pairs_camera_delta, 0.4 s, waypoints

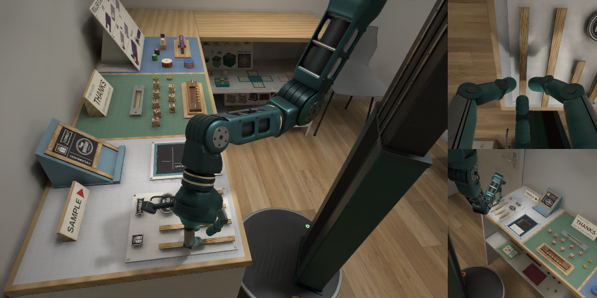R -50 185 594, 1 72 70, 35 -66 67, 20, tips 0 -18 152, 16 9 152, -16 9 152. Base. Camera 1456, 7 -73 -68

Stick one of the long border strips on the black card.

position x=+7 y=+2 z=+6 rotation rx=-0.4 ry=+0.9 rz=-0.1 grip=+1 index index_x=+0 index_y=+0 index_z=+0 middle middle_x=+0 middle_y=+0 middle_z=+0 | base forward=+0 left=+0 turn_left=+0.0
